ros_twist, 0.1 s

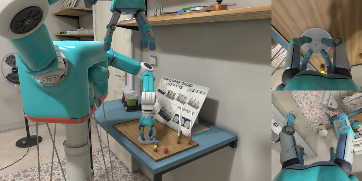R 301 -348 527, 0 0 -100, 54 84 0, 126, tips 0 -73 123, 72 0 123, 0 72 123, -72 0 123. L 335 135 28, -1 1 -100, 56 83 0, 36, tips 0 24 123, 27 0 123, 0 -25 123, -25 0 122. Base. Camera 374 -874 549, -10 96 -25, 99 10 0

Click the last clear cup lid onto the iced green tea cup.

right_twist: {linear: {x: 0.000, y: 0.000, z: 0.000}, angular: {x: 0.00, y: 0.00, z: 0.00}}
right_gripper: {position: 0.126}
right_thumb: {thumb_x: 0.000, thumb_y: 0.000, thumb_z: 0.000}
right_index: {index_x: 0.000, index_y: 0.000, index_z: 0.000}
right_middle: {middle_x: 0.000, middle_y: 0.000, middle_z: 0.000}
right_ring: {ring_x: 0.000, ring_y: 0.000, ring_z: 0.000}
left_twist: {linear: {x: 0.000, y: 0.000, z: 0.000}, angular: {x: 0.00, y: 0.00, z: 0.00}}
left_gripper: {position: 0.018}
left_thumb: {thumb_x: 0.000, thumb_y: -0.082, thumb_z: -0.053}
left_index: {index_x: -0.097, index_y: 0.000, index_z: -0.074}
left_middle: {middle_x: 0.000, middle_y: 0.113, middle_z: -0.084}
left_ring: {ring_x: 0.099, ring_y: 0.000, ring_z: -0.076}
cmd_vel: {linear: {x: 0.000, y: 0.000}, angular: {z: 0.00}}
